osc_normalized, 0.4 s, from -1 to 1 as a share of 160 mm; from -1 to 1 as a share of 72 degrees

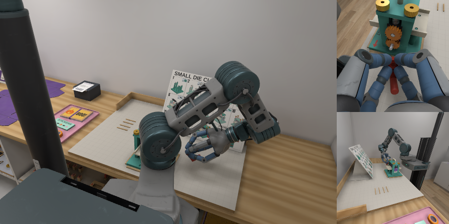R 408 -1 104, -22 79 -57, 80 -19 -57, 13, tips 0 -16 157, 17 0 157, 0 16 157, -15 0 157. Base. Camera -286 -153 711, 80 29 -52, 37 -93 5

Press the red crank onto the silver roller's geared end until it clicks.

[-0.106, 0.048, -0.041, 0.231, 0.039, -0.196, 1.00, 0.006, -0.029, 0.023, 0.042, 0.000, 0.030, 0.000, 0.037, 0.037, -0.042, 0.000, 0.036, 0.000, 0.000, 0.000]
